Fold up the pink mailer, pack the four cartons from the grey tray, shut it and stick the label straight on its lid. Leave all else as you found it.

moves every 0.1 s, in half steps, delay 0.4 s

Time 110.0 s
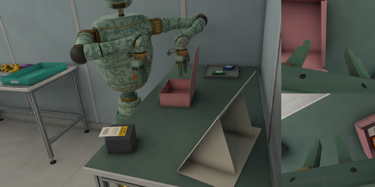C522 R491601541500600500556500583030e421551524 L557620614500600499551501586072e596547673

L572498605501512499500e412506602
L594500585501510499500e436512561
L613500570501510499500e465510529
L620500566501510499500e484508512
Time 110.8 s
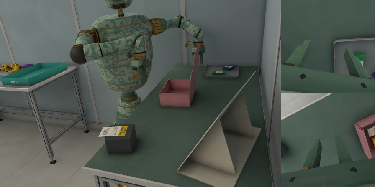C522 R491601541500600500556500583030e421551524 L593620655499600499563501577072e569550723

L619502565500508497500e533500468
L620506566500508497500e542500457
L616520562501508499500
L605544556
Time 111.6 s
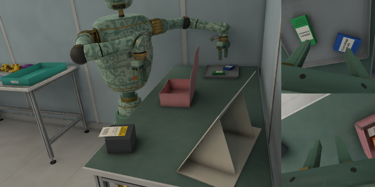C522 R491601541500600500556500583030e421551523 L643622681498600499573502568072e580551712

L501500501500500497500
hold
hold
L501522504500500500519e509494483
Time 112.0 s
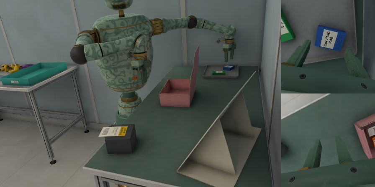C522 R491601541500600500556500583030e421551523 L654627687499600500574501568072e587550701

L502546509500502500500
L504556507
L504556504
L503546503
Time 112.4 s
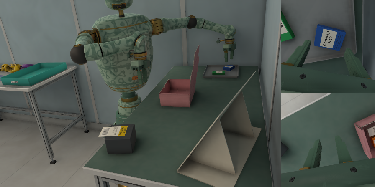C522 R491601541500600500556500583030e421551523 L655628687500600500574500568072e587550702

L501534501e505522479
L500518500
hold
hold
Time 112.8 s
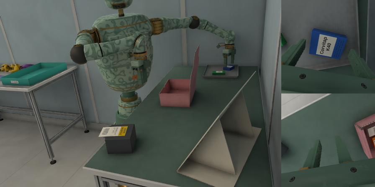C522 R491601541500600500556500583030e421551524 L655639688500600500574500567091e591551694

hold
hold
hold
L499500501500500500468
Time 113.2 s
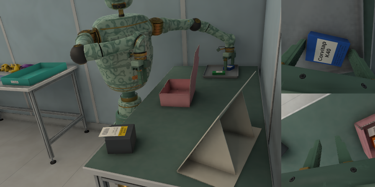C522 R491601541500600500556500583030e421551524 L655644688500600500574500567091e592554691

hold
hold
hold
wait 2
L500492500
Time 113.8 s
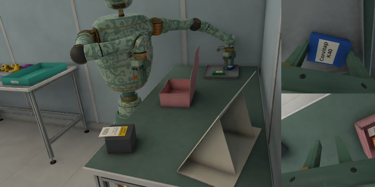C522 R491601541500600500556500583030e421551524 L655644688500600500574500567075e592554691

L500480500
L499450499
L497414497
L499416501
L500454503
hold
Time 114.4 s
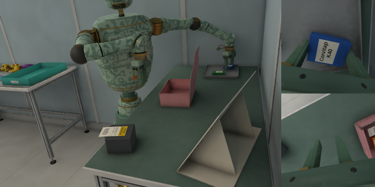C522 R491601541500600500556500583030e421551524 L655641688500600500574500567074e591553692

hold
hold
L497498500
L492494497
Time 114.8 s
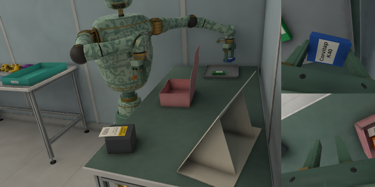C522 R491601541500600500556500583030e421551524 L655628688500600500574500567074e588549700

L459476478500496500500
L425454460500492500500
L402452449500488500500
L387472441499488501500
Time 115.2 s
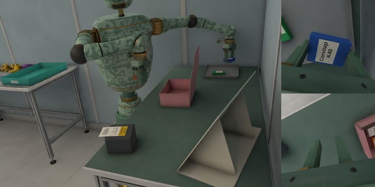C522 R491601541500600500556500583030e421551524 L655628688500600500574500567074e588549700

L383490436498488504500
L381496435498488504500e467490532
L380500436500488503500e476494522
L378500438500488503500e482490516
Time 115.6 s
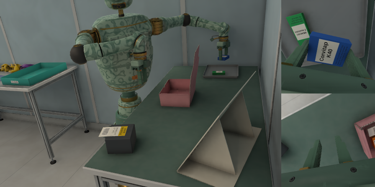C522 R491601541500600500556500583030e421551524 L639620680502600500570498572074e579546713

L380500436500488503500e493492507
L381500435498488504500e503494497
L380500436498488504500e515496484
L383500434500488503500e530498473
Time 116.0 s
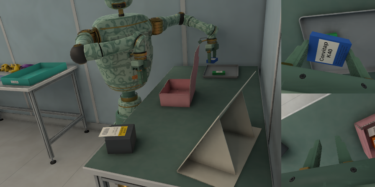C522 R491601541500600500556500583030e421551524 L614619666502600501563499578074e571544721

L400500417500488503500e555512445
L424500399499488501500e576524412
L433500388499488501500e583530386
L433498385500488500500
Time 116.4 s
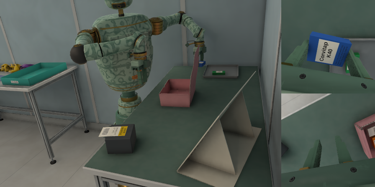C522 R491601541500600500556500583030e421551524 L589619653501600500555499583074e571542721

L429498389500488500500
L426498392499488501500
L440500387499488501500
L459500378499488501500
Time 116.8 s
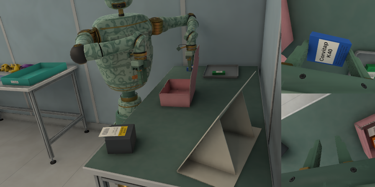C522 R491601541500600500556500583030e421551524 L572620631501600500547500588074e586546704

L473514378499488501500
L478534387497490500500
L485572427497494500500
L494606470
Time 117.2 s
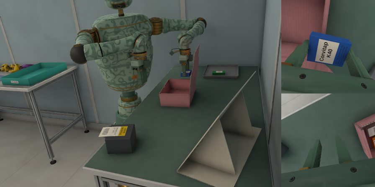C522 R491601541500600500556500583030e421551524 L558620607500600500539499592074e596553671

L500592497
L503552503
L503528503
L500522503
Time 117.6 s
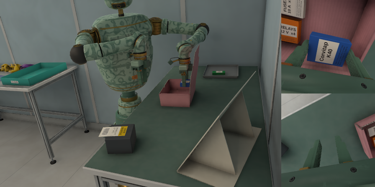C522 R491601541500600500556500583030e421551524 L553631587500600501534499594074e594559647

L500514503
L501506501
hold
hold
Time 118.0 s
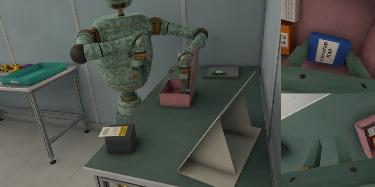C522 R491601541500600500556500583030e421551524 L554642587500600499534501594074e592567646

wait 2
L499498501501500499514
L499498501501500499508
L500500500500500500500
hold
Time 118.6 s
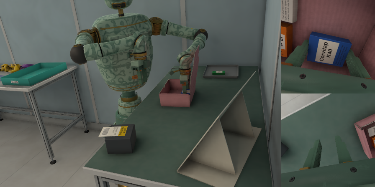C522 R491601541500600500556500583030e421551524 L554644587500600500534501594074e592568646

L500480500500506500500
L499428501500522500500
L502394514500538500500
L508398544500548500500
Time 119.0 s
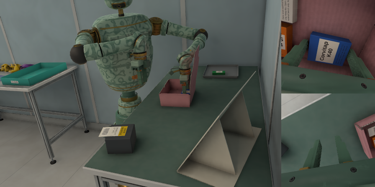C522 R491601541500600500556500583030e421551524 L554644587500600500534500594082e592568646

L513424577501552501500
L521460606501550501500
L528488620501546501500
L538498622503544500500
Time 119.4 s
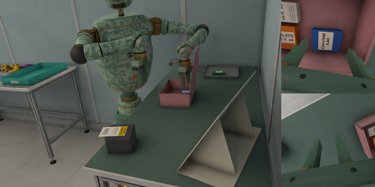C522 R491601541500600500556500583030e421551524 L554628589500600499551500586082e594561648

L550496617501544499500
L563496613501544499500
L567498612501546501500
L561498612501548501500e426462627
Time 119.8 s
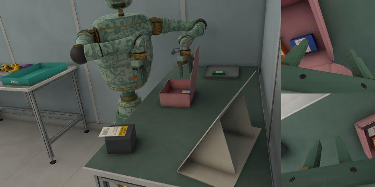C522 R491601541500600500556500583030e421551524 L560621612500600499578501562082e596554670

L566498605501548499500
L587498581501548499500
L609498560501546499500
L618498549500544500500e484498518
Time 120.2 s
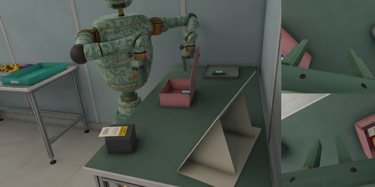C522 R491601541500600500556500583030e421551524 L574620636500600499595501532082e587546701

L622500548500542500500e497512503
L621504550500540497500
L617516545500534497500
L611538542500520497500
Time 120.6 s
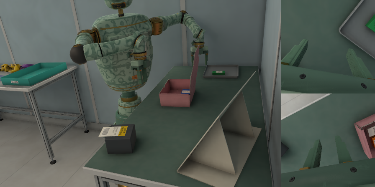C522 R491601541500600500556500583030e421551524 L593620652500600500600500498082e575541718

L592546535501508499500
L550528519
hold
hold
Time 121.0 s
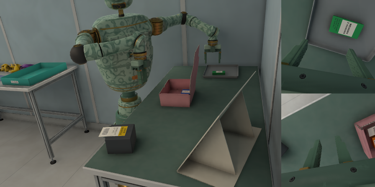C522 R491601541500600500556500583030e421551524 L619622662499600499596501472082e576543717

L499498499500500497500
hold
hold
hold
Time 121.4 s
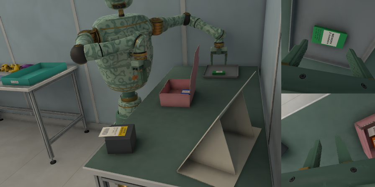C522 R491601541500600500556500583030e421551524 L628627665499600500595501470082e580545712

hold
L499500499
L499500499
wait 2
L501522504500500500521
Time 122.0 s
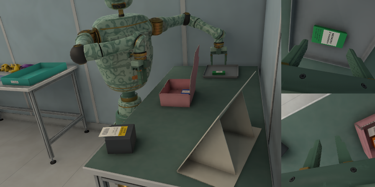C522 R491601541500600500556500583030e421551524 L628627665500600500595500470082e580545712

L505548509
L505558509
L504556504
L501548501
L499536501
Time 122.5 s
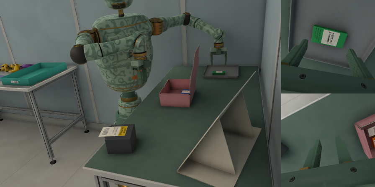C522 R491601541500600500556500583030e421551524 L628629665500600500595500470094e580545712

L499518501
hold
hold
hold
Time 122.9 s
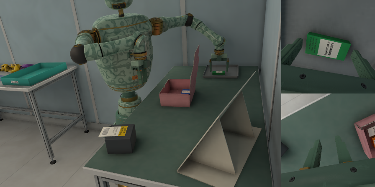C522 R491601541500600500556500583030e421551524 L629641666500600500595500470103e584547707

L500500500500500500468
hold
hold
hold
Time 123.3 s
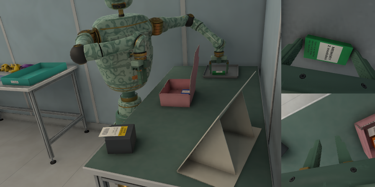C522 R491601541500600500556500583030e421551524 L629644666500600500595500470103e584547706

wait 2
L499492499
L499478499
L499450501
L499414501e474494537
L500416500e476496530
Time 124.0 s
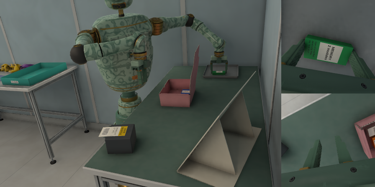C522 R491601541500600500556500583030e421551524 L629644666500600500595500470089e584547706

L500456500
hold
hold
hold
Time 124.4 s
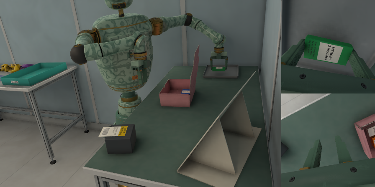C522 R491601541500600500556500583030e421551524 L629633666500600500595500470089e581546711

hold
L499498501
hold
L499498501
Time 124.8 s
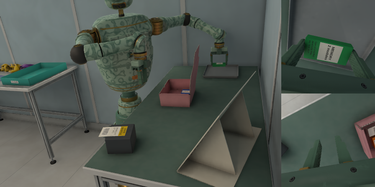C522 R491601541500600500556500583030e421551524 L629628666500600500595500470089e580546712

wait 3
L456472481500482500500
L410446463500462500500
L386452455500454500500
L379476450500452503500e481488520
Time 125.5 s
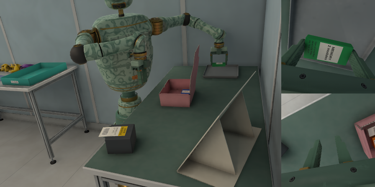C522 R491601541500600500556500583030e421551524 L629628666500600500595500470089e579545712

L378492449500452503500e493494507
L375498449500454503500e501496499
L375500449500454503500
L381498443500452503500
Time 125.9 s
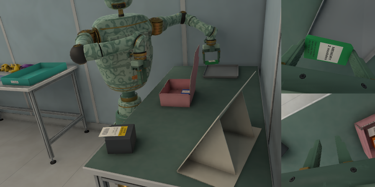C522 R491601541500600500556500583030e421551524 L610620659501600500600499496089e575542718

L409498424500452503500
L435500402499452501500
L441500391500454500500
L430500391500458500500
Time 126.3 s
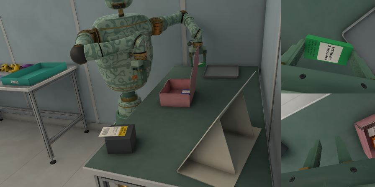C522 R491601541500600500556500583030e421551524 L584619648501600500595499531089e575541717

L416500398499458501500e551540354
L407498406499456501500e535532349
L406496412500454500500
L409502412500452500500
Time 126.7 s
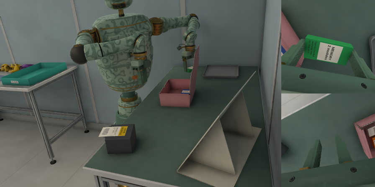C522 R491601541500600500556500583030e421551524 L569619628501600501579499562089e588547699

L424518407497456500500
L443540411497462500500
L469580442499476501500
L488606478499490501500
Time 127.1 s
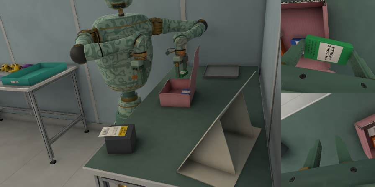C522 R491601541500600500556500583030e421551524 L549619608500600501554499584089e596555666

L500584500
L504546504
L503526503
L501522501
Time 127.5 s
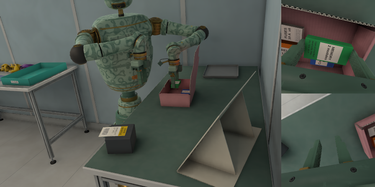C522 R491601541500600500556500583030e421551524 L538632592500600501534499594089e592563641

L501514501
hold
hold
L499498501
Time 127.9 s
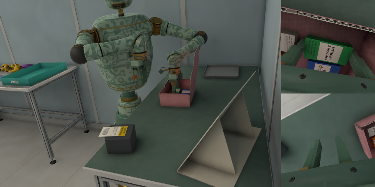C522 R491601541500600500556500583030e421551524 L539642592500600500534500594089e590571641

R499498499500498500520 L499498501500500500514
R494494484502492496500 L500498500500500500508
R489488470502486490500 L500494500500504500500
R485486462502482487500 L499470501497522500500
R485486462503482489500 L499442501496542501500
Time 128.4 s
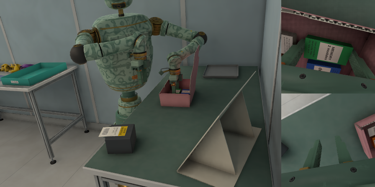C522 R491601541500600500556500583030e421551524 L539644593500600500534500594089e590572642

R486484464503482489500 L500430500496552501500
R488484463502482487500 L500428500497554500500
R488486463501482489500 L499430496497554500500
R486486464502482490500 L498432491497554500500
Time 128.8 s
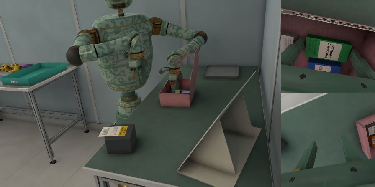C522 R489599535506600501548496588050e415553524 L539641593500600499540501592097e590570642

R486486464503482489500 L499434484496554501500
R488486463503482489500 L497438476496554501500
R486486461502484490500 L494440467497554500500
R486484461501484489500 L493442460497554500500
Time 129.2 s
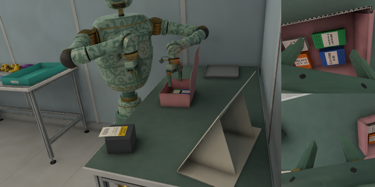C522 R486596527514599504535491593050e407555524 L539626592499600496572503569097e593562643

R488486463502482487500 L495442459496554501500
R486486464503482489500 L493442460496554501500
R486484464503482489500 L492442459496554501500
R488486463502482487500 L494444457494552500500e487486465
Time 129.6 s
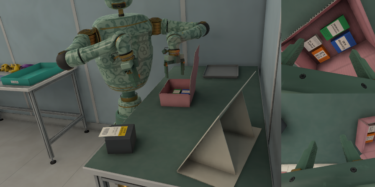C522 R483593519521597508521487597050e402557525 L538612587497600494594505534097e593555640

R488486463501482489500 L494444457494552500500e485488465
R488486463502482490500 L494444457497554500500e485484465
R486484464503482489500 L495442459496554501500e483480467
R487488465502484490500 L495448462496550501500e483484467
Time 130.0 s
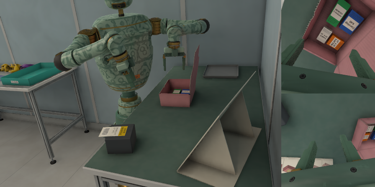C522 R480590511528595514507484598050e399558526 L536599578493600493600506494097e591550633

R491490478500490494500 L497466476497530500500e488490478
R497496494500498497500 L498488491499510499500
hold
hold
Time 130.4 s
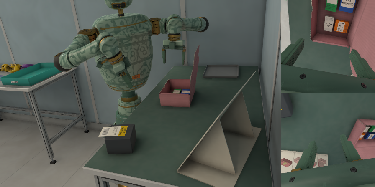C522 R477587503534592520491482598050e399558526 L535587569490599494589506455097e588547626

hold
hold
L501500501
hold
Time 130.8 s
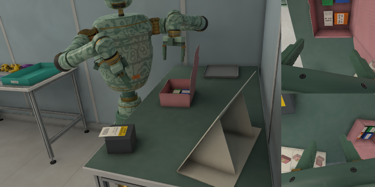C522 R476586500536591522487482598050e399558526 L534583566490599494582505443097e586545623

hold
hold
B500499503
B498496511
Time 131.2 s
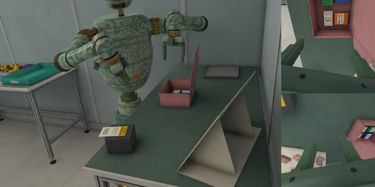C522 R476586500536591521487482598050e399558526 L535583566490599494582505443097e586545623

B496492523
B494487535
B492483547
B491479557
B490476565
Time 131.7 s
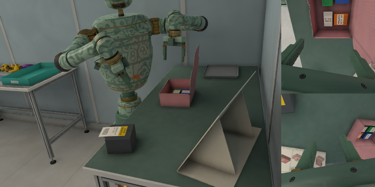C522 R477586500536591522486482597050e400558525 L535583567490599494583505444097e586545625

B489474571
B488472575
B488471577
B488471577
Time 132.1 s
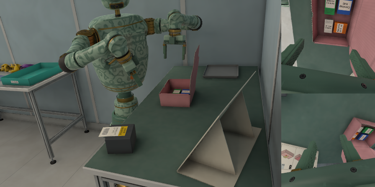C522 R489586503532591526473482595050e409558517 L537583577491599492590505456097e580545641

B489472575
B489474571
B490477564
B491480555
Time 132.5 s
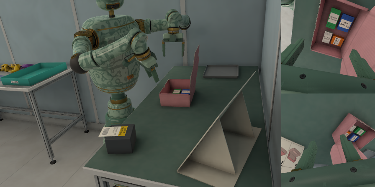C522 R507586510526591533453482586050e426558507 L538583593493599490597505477097e565545665

B492483546
B494487535
B496492522
B498496510
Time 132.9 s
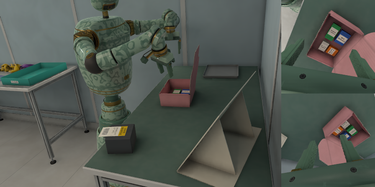C522 R522586521518591538436482575050e444558501 L535583609495599489600505498097e547545685

hold
hold
hold
hold
